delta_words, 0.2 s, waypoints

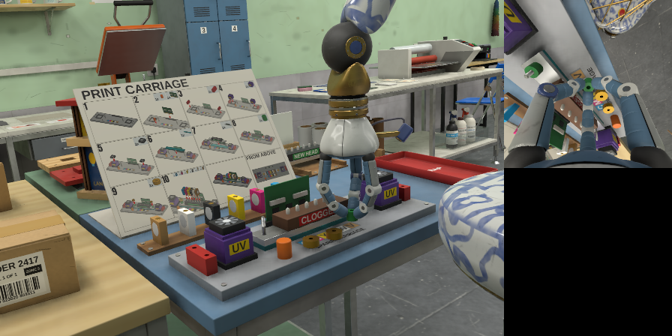R 139 267 748, 0 100 -1, -41 -1 -91, 12, tips 0 -13 146, 13 7 146, -12 7 146. Base. Camera 304, -2 24 97, 100 8 0

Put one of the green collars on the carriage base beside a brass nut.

R right 1 down 9 tipaway 0 close 12t500511494i485492491m514492491 B500500500
